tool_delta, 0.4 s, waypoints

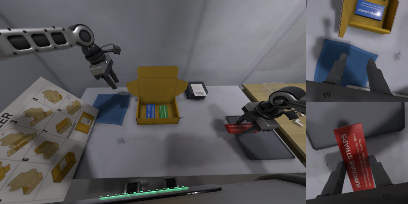R 426 450 218, 0 100 0, 3 0 -100, 44. L -182 321 382, 25 97 1, 2 1 -100, 38. Base. Head -5 50. Camera 546, 0 77 64, 100 0 0

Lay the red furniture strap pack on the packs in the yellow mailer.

R367427485500500501489 L500500500 E500499
